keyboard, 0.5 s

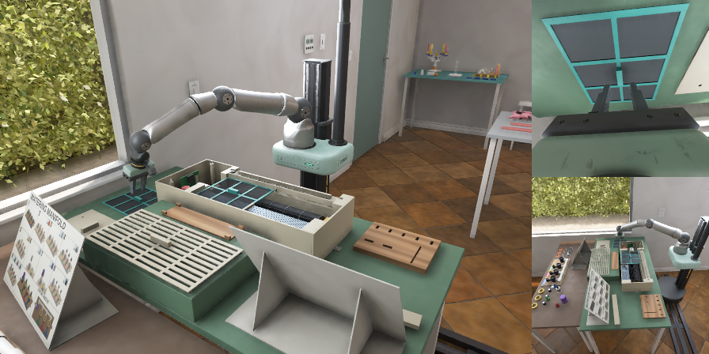R -520 636 1382, -26 94 21, -62 0 -78, 35. Base. Camera 688, -1 40 92, 100 2 0

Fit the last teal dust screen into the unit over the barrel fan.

> a2 f10 w2 j1
